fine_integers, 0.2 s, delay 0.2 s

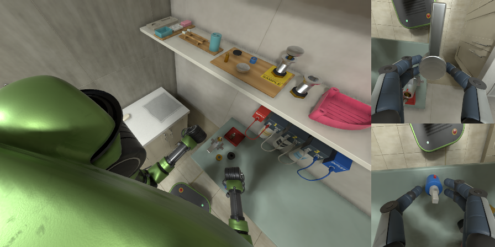R 311 -171 50, 1 5 -100, 23 97 6, 43, tips 0 -31 146, 12 30 147, -12 29 146. L 380 193 190, -2 -5 -100, 26 96 -6, 41, tips 0 30 145, 12 -29 146, -12 -27 146. Base. Camera 91 36 976, 45 28 -85, 52 -85 0
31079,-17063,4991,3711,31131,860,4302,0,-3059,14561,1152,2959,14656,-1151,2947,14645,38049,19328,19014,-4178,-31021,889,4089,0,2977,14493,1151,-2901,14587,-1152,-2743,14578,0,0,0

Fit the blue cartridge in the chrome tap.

31076,-17069,4997,3712,31130,859,2921,0,-2296,14560,1151,2203,14654,-1152,2207,14643,38046,19323,19044,-4177,-31016,873,2636,0,499,13753,1151,-624,13811,-1151,-845,13979,2,1,1
